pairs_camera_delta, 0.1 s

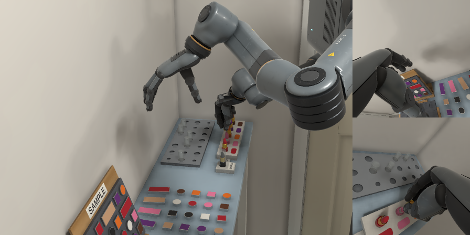R 169 27 1682, 5 91 41, -42 -36 84, 6, tips 17 37 123, 24 56 123, 6 62 125, -14 43 57. L -6 -43 1184, 4 91 42, 100 -6 3, 96, tips 17 13 122, 29 -106 123, 6 -107 125, -18 -107 121. Base. Camera 821, -4 -91 -42

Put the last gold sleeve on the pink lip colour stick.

R: position x=+6 y=+1 z=+5 rotation rx=-0.1 ry=-2.3 rz=-1.1 grip=-6 thumb thumb_x=+0 thumb_y=+11 thumb_z=-4 index index_x=+0 index_y=-1 index_z=-1 middle middle_x=+0 middle_y=-10 middle_z=-4 ring ring_x=+0 ring_y=+0 ring_z=+0 | L: position x=-1 y=+1 z=+0 | base forward=+0 left=+0 turn_left=+0.0
